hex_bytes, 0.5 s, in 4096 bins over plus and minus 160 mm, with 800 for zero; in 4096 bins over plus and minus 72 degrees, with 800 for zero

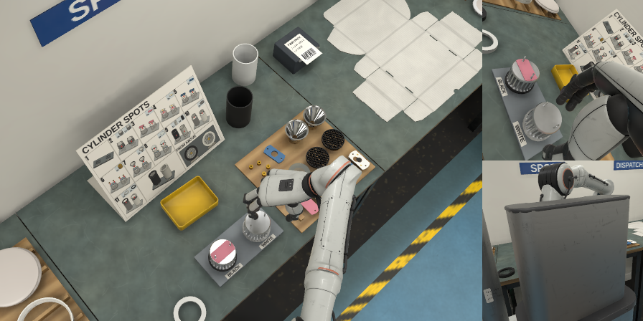R 149 1422 544, -2 100 -1, -99 -2 17, 75, tips 21 18 177, 34 115 178, 9 115 178, -14 57 94, -30 56 84. Base. Camera 1566, 4 89 45, 100 -4 0

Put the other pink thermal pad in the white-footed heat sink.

4E34AF9AE8117FFA44723800800800800800800800800800800800800800800800800800800
